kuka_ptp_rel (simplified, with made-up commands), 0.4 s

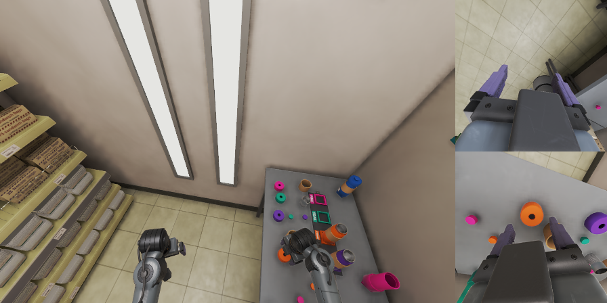R joints -13 -3 21 98 -28 -85 -84, 330 -335 903, 0 0 -100, 100 2 0, 74. L joints 2 1 -13 101 5 -102 9, 432 167 1009, 0 0 -100, 0 -100 0, 94. Torso joints 666. Base. Head -15 48. Camera 236 -20 1798, 64 -17 -75, -25 -97 0

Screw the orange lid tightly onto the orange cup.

R: PTP_REL {A1 0.18, A2 2.59, A3 -2.70, A4 -4.70, A5 1.53, A6 4.21, A7 1.41}
